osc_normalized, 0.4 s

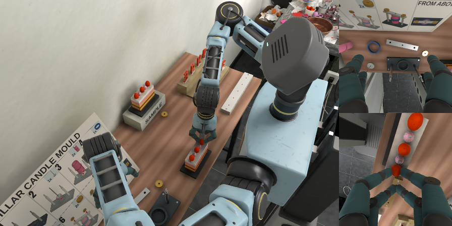R 272 -50 99, 1 1 -100, 96 28 1, 10, tips 19 -12 130, 19 15 130, -19 6 130, -19 -4 130. L 401 300 204, 0 0 -100, -6 -100 0, 112, tips 19 66 131, 19 -66 131, -19 -66 131, -19 66 131. Base. Camera 86 518 974, 31 -55 -78, -89 -46 -3

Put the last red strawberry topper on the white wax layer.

[0.001, 0.000, 0.009, 0.000, 0.000, 0.000, 0.58, 0.000, -0.149, 0.046, 0.000, 0.198, 0.079, 0.000, 0.202, 0.091, 0.000, -0.208, 0.095, 0.000, 0.000, 0.000, 0.000, 0.000, 0.000, -1.00, 0.000, 0.000, 0.000, 0.000, 0.000, 0.000, 0.000, 0.000, 0.000, 0.000, 0.000, 0.000, 0.000, 0.000, 0.000]
